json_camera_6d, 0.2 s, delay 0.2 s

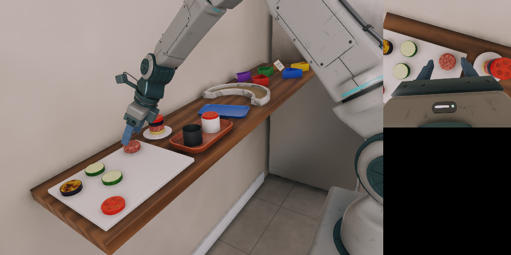R -177 21 819, -41 76 51, 27 -43 86, 68. Camera 414, -10 -90 -43
{"arm": {"position": [-0.177, 0.021, 0.819], "rotation": [-0.873, -0.486, 0.028, 0.267, -0.430, 0.863], "gripper": 0.068}}

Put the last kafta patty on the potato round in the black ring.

{"arm": {"position": [-0.181, 0.026, 0.823], "rotation": [-0.872, -0.489, 0.024, 0.265, -0.430, 0.863], "gripper": 0.068}}
